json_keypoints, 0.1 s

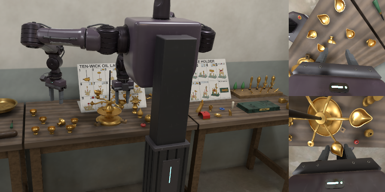R 323 80 930, 0 0 -100, 10 -99 0, 48. L 430 415 922, 0 0 -100, 78 63 0, 57. Base. Camera -1132 511 1536, 87 -34 -35, -34 -94 6
{"right": {"points": [323.1, 79.4, 1049.8, 319.2, 113.8, 929.9, 326.0, 46.0, 929.6]}, "left": {"points": [429.4, 414.8, 1041.6, 459.6, 438.7, 921.6, 399.4, 390.5, 921.6]}, "base": [0.0, 0.0, 0.000]}

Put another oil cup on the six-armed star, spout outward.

{"right": {"points": [323.1, 79.2, 1051.9, 319.3, 113.7, 932.1, 326.1, 45.9, 931.8]}, "left": {"points": [428.2, 416.4, 1041.1, 458.1, 440.5, 921.0, 398.3, 391.7, 921.1]}, "base": [0.0, 0.1, 0.000]}
